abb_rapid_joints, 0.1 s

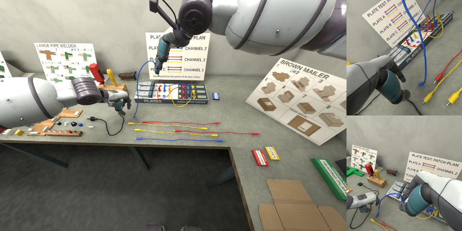R joints 127 36 -86 114 72 -64 86, 685 87 1101, -13 42 -90, 99 14 -8, 0, tips 22 43 153, 25 69 155, 9 56 78. L joints 112 72 -101 120 51 -47 47, 668 301 845, 1 2 -100, -96 29 -1, 15, tips 21 -33 153, 23 -82 155, 9 -54 93. Torso joints 408. Base. Camera 222 3 1354, 63 3 -78, 4 -100 0
T_ROB_R: MoveAbsJ [126.5,36.1,-86.5,114.4,72.0,-63.9,85.6], vmax, fine, tool0;
T_ROB_R: g_MoveTo 0.0;
T_ROB_R: Set_thumb [22.2,42.8,152.9];
T_ROB_R: Set_index [24.7,68.9,155.0];
T_ROB_R: Set_middle [8.7,55.6,78.3];
T_ROB_L: MoveAbsJ [112.3,71.9,-100.7,120.1,51.1,-47.3,46.6], vmax, fine, tool0;
T_ROB_L: g_MoveTo 15.0;
T_ROB_L: Set_thumb [21.5,-32.9,153.3];
T_ROB_L: Set_index [23.1,-82.4,154.8];
T_ROB_L: Set_middle [8.5,-54.2,93.0];
Set_torso [408.1];
Set_base [0.0,0.0,0.0];

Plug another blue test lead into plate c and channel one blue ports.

T_ROB_R: g_MoveTo 0.4;
T_ROB_R: Set_thumb [25.2,59.7,147.2];
T_ROB_R: Set_index [27.8,52.5,149.0];
T_ROB_R: Set_middle [8.7,55.6,78.2];
T_ROB_L: MoveAbsJ [111.4,72.8,-101.3,119.9,52.7,-40.2,37.9], vmax, fine, tool0;
T_ROB_L: g_MoveTo 14.8;
T_ROB_L: Set_thumb [21.6,-33.1,153.3];
T_ROB_L: Set_index [23.3,-82.5,154.8];
T_ROB_L: Set_middle [7.7,-54.2,93.1];
